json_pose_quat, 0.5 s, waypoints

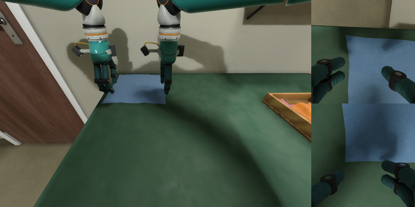R 548 -38 66, 0 0 -100, 100 -1 0, 53, tips 0 -35 145, 12 35 147, -12 34 147. L 550 165 65, 0 0 -100, 100 0 0, 53, tips 0 36 145, 12 -34 147, -12 -35 147. Base. Head 0 40. Camera 193 0 272, 76 0 -64, 0 -100 0
{"right": {"position": [0.548, -0.038, 0.066], "rotation": [0.002, 0.711, 0.703, -0.001], "gripper": 0.053, "thumb": [0.000, -0.035, 0.145], "index": [0.012, 0.035, 0.147], "middle": [-0.012, 0.034, 0.147]}, "left": {"position": [0.550, 0.165, 0.065], "rotation": [0.001, -0.709, -0.705, 0.000], "gripper": 0.053, "thumb": [0.000, 0.036, 0.145], "index": [0.012, -0.034, 0.147], "middle": [-0.012, -0.035, 0.147]}, "base": [0.000, 0.000, 0.000], "head": [0.001, 0.700]}

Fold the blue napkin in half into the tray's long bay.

{"right": {"position": [0.550, -0.017, 0.055], "rotation": [0.002, 0.711, 0.703, 0.001], "gripper": 0.054, "thumb": [0.000, -0.036, 0.145], "index": [0.012, 0.034, 0.147], "middle": [-0.012, 0.035, 0.147]}, "left": {"position": [0.552, 0.186, 0.055], "rotation": [0.002, -0.709, -0.705, 0.000], "gripper": 0.055, "thumb": [0.000, 0.037, 0.145], "index": [0.012, -0.035, 0.146]}, "head": [-0.001, 0.700]}
